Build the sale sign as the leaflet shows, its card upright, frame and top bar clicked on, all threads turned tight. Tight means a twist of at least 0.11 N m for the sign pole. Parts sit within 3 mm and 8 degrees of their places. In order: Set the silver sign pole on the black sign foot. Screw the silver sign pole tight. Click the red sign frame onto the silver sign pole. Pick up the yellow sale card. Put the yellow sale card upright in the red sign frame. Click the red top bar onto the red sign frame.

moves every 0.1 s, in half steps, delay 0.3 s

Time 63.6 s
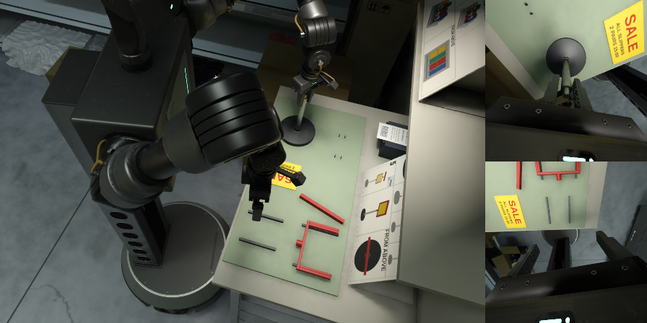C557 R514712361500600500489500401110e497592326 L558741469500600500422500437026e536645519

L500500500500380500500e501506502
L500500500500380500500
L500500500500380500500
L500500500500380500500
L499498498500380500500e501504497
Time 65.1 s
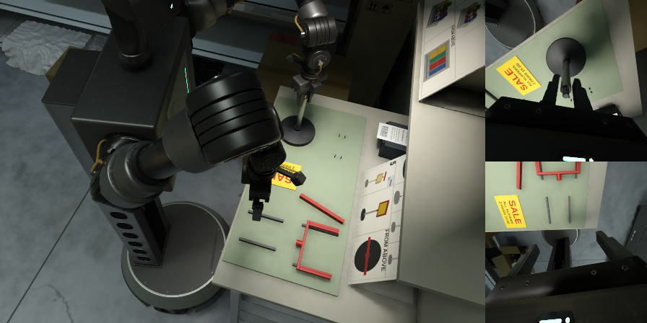C557 R514712361500600500489500401110e497592326 L558741469500600500580500560026e536650521

L500500500500426500500
L500500500500468500500
L500500500
L500500500500500500474
hold
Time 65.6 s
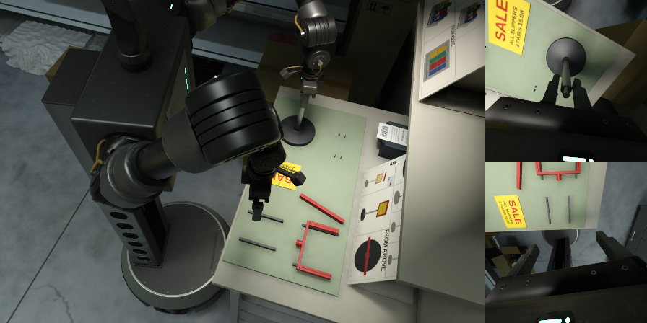C557 R514712361500600500489500401110e497592326 L558741469500600500509500600026e537649521

hold
hold
L500500500500508500500
L500500500500546500500
L500500500500588500500
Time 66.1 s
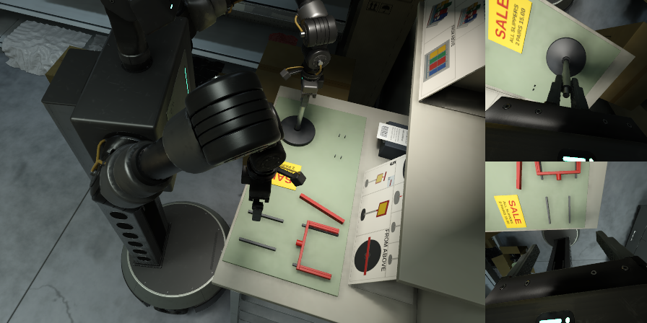C557 R514712361500600500489500401110e497592326 L558741469500600500508500600017e537649521

L500500500500616500500e499488498
L500500500500614500500
L500500500500590500500
L498500501500562500500
L498500501500544500500
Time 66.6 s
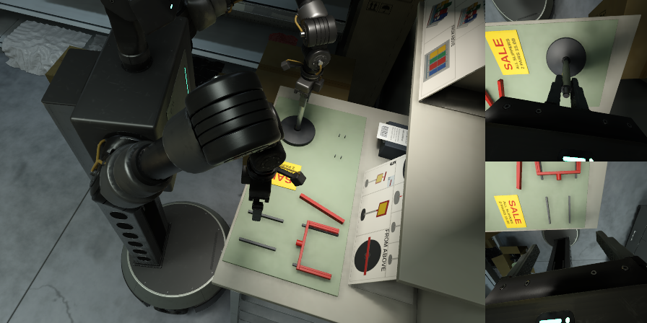C557 R514712361500600500489500401110e497592326 L558741469500600500563500578017e536648520

L500500500500540500500
L500500500500540500500
L500500500500546500500e500492496
L500500500500570500500
L500500500500594500500
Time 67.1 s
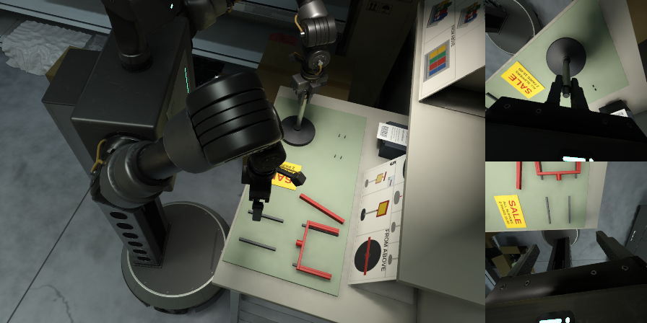C557 R514712361500600500489500401110e497592326 L558741469500600500593500538017e536647520

L500500500500584500500
L500500500500560500500e500488494
L500498500500544500500
L500498500500540500500
L500498500500540500500
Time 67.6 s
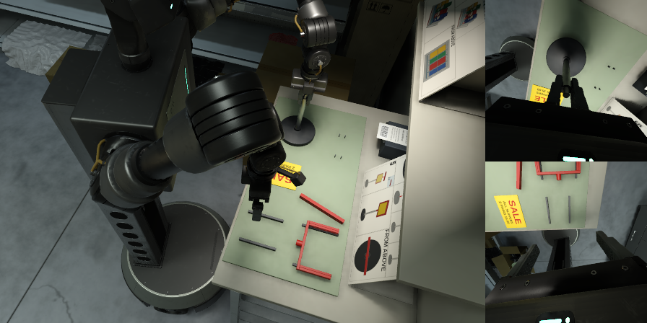C557 R514712361500600500489500401110e497592326 L558741469500600500597500478017e536646519

L501498502500544500500
L500498500500570500500
L500498500500598500500
L500498500500616500500e500486494
L500498500500620500500
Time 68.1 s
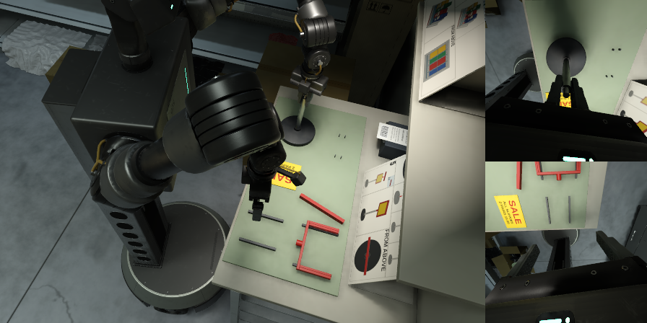C557 R514712361500600500489500401110e497592326 L558741469500600500582500443017e536644519

L500498500500620500500
L500498500500620500500e499500503
L500498500500620500500
L500498500500616500500
L500498500500590500500
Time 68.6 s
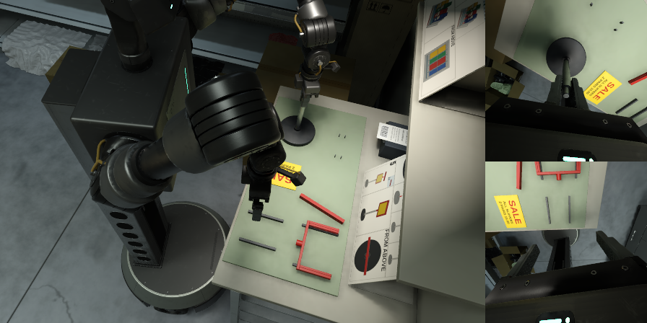C557 R514712361500600500489500401110e497592326 L558741469500600500498500400017e536642518

L500498500500562500500
L500498500500544500500
L500498500500540500500
L500498500500540500500
L500498500500544500500
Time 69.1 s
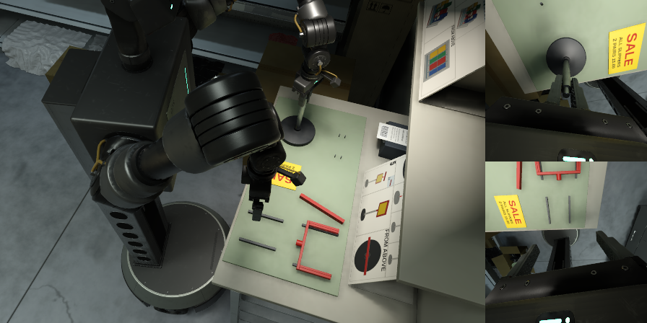C557 R514712361500600500489500401110e497592326 L558741469500600500428500430017e536642517

L500498500500570500500e500510506
L500498500500594500500
L500498500500584500500
L500498500500560500500
L500498500500544500500
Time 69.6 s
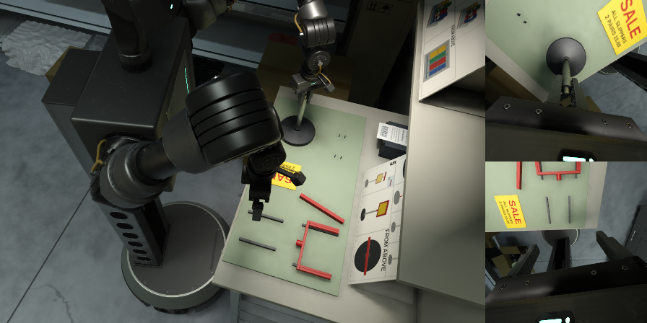C557 R514712361500600500489500401110e497592326 L558742469500600500404500471017e536642518

L500498500500540500500
L500498500500540500500
L500498500500544500500
L500498500500570500500
L500498500500598500500e499484492
